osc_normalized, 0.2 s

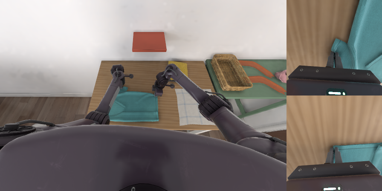R 512 -54 15, -1 9 -100, -99 -10 0, 5. L 554 235 15, 0 9 -100, -100 -9 0, 4. Base. Camera 119 7 728, 46 5 -88, 10 -99 0

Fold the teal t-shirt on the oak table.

[-0.014, -0.001, 0.000, 0.000, 0.000, 0.000, 0.90, -0.017, -0.002, 0.000, 0.000, 0.000, 0.000, 0.89, 0.000, 0.000, 0.000]
